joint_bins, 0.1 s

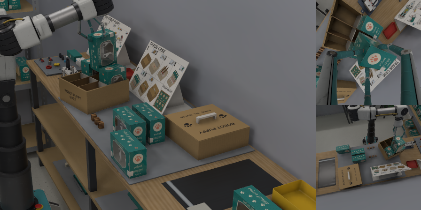R joints 108 5 -90 91 -94 80 -107, 496 202 351, 37 18 -91, 88 23 41, 63, tips 0 -25 197, 41 16 199, -40 19 199. Torso joints 417. Base. Camera -202 -2076 1044, 38 83 -41, 91 -41 1

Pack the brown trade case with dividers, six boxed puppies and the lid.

126 128 126 129 126 126 129 69 128 128 128 128 128 128 128 128 128 128 128 128 128
